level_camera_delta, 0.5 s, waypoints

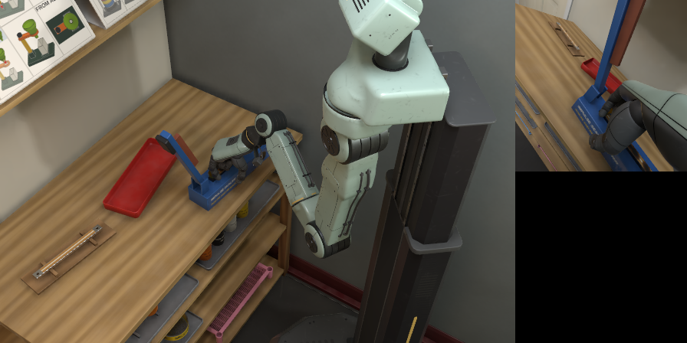R -86 1438 1339, 0 100 0, -97 0 25, 26, tips 19 24 148, 21 86 150, 8 52 90, -13 48 80. Base. Camera 1531, 0 73 69, 100 0 0

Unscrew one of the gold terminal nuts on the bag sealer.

R473500531500500500501t500500500i498503500m500500499r500500500 B500500500
